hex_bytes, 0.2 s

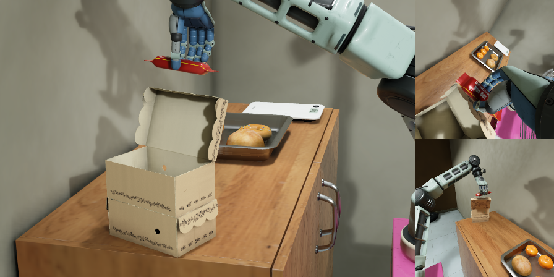R -49 180 1127, -14 99 -7, 24 10 97, 29, tips 12 17 105, 18 59 105, 4 59 105, -11 57 103, -24 56 92. Camera 462, 0 27 96, 100 1 0

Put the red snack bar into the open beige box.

8A45DD84F841864882D14800800800800800800800800800800800800800800800
